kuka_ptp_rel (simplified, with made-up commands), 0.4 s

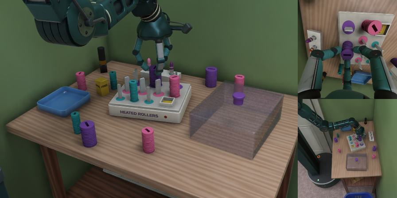R joints -1 19 78 -13 -59 -158, 560 -10 904, 1 2 -100, -95 31 0, 37, tips 0 -27 153, 23 13 153, -24 14 152. Torso joints 812. Camera -260 -420 1309, 77 41 -49, 44 -89 -5

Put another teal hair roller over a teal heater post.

PTP_REL {A1 -1.30, A2 -3.28, A3 9.94, A4 1.33, A5 -6.81, A6 -3.03}
GRIP(42.1)
SET_thumb({thumb_x 0.0, thumb_y -1.0, thumb_z 0.1})
SET_index({index_x 2.6, index_y 1.9, index_z 0.0})
SET_middle({middle_x -1.0, middle_y 0.6, middle_z 0.0})
